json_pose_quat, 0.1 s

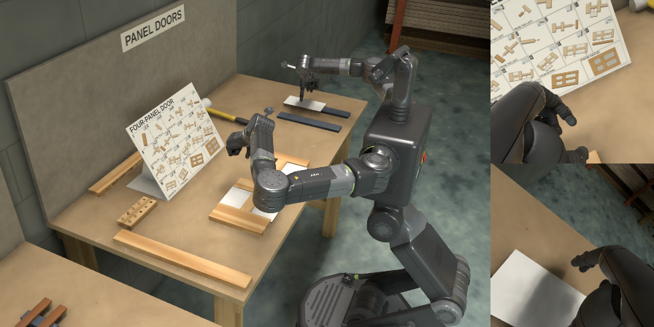R 520 -578 65, 0 -1 -100, 0 -100 1, 96, tips 15 -12 123, 24 105 124, 6 106 125, -10 40 66, -21 39 59. L 514 123 134, 1 -29 -96, -100 1 -1, 17, tips 15 -24 124, 15 -69 125, 6 -43 74, -10 -41 66, -22 -39 59. Base. Camera -138 1437 1100, 36 -74 -57, -90 -44 1
{"right": {"position": [0.520, -0.578, 0.065], "rotation": [0.003, 1.000, 0.001, -0.002], "gripper": 0.096, "thumb": [0.015, -0.012, 0.123], "index": [0.024, 0.105, 0.124], "middle": [0.006, 0.106, 0.125], "ring": [-0.010, 0.040, 0.066], "little": [-0.021, 0.039, 0.059]}, "left": {"position": [0.514, 0.123, 0.134], "rotation": [0.099, 0.695, -0.705, 0.105], "gripper": 0.017, "thumb": [0.015, -0.024, 0.124], "index": [0.015, -0.069, 0.125], "middle": [0.006, -0.043, 0.074], "ring": [-0.010, -0.041, 0.066], "little": [-0.022, -0.039, 0.059]}, "base": [0.000, 0.000, 0.000]}

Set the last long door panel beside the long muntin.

{"right": {"position": [0.520, -0.577, 0.061], "gripper": 0.095, "thumb": [0.015, -0.013, 0.123], "index": [0.024, 0.105, 0.125]}, "left": {"rotation": [0.099, 0.695, -0.705, 0.106], "gripper": 0.016, "little": [-0.021, -0.039, 0.059]}}
